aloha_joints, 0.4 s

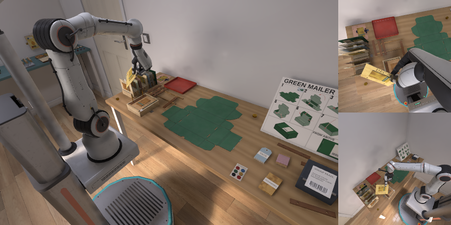R joints -16 -5 111 -13 74 43, 485 213 264, -27 60 -75, 59 -51 -62, 0, tips 22 59 175, 25 75 178, 9 64 89, -15 61 79, -31 60 72. Torso joints 477. Base. Camera -144 -701 749, 55 58 -60, 66 -74 -10
[-0.279, -0.079, 1.946, -0.219, 1.289, 0.749, 0.00, 0.022, 0.059, 0.175, 0.025, 0.075, 0.178, 0.009, 0.064, 0.089, -0.015, 0.061, 0.079, -0.031, 0.060, 0.072, 0.477, 0.000, 0.000, 0.000]

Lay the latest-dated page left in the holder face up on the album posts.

[-0.090, -0.091, 2.062, -0.063, 1.330, 0.712, 0.00, 0.027, 0.087, 0.163, 0.028, 0.047, 0.164, 0.009, 0.064, 0.089, -0.015, 0.061, 0.079, -0.030, 0.059, 0.073, 0.477, 0.000, 0.000, 0.000]
